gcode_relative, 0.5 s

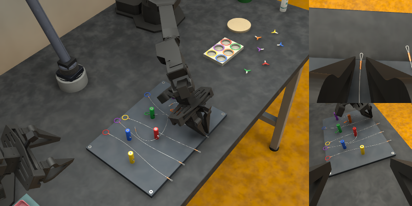R 306 -329 193, 30 76 -58, 91 -40 -6, 66. L 495 -1 14, 45 -8 -89, -17 -99 0, 12. Camera 759 -598 819, -40 56 -72, 85 52 -7

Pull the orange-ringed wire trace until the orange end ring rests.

T2 G91 G1 X-0.3 Y-1.5 Z9.8 A-0.5 B0.2 C0.0 S16.0
